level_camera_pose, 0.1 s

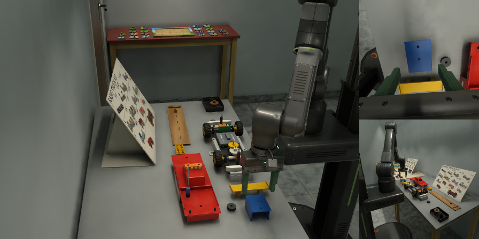R 229 689 875, 0 100 1, -99 0 -13, 72. Base. Camera 776, 0 47 88, 100 0 0
R557672469500600501401500487072 B500500500

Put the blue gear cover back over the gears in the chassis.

R558674465500600500401500487072
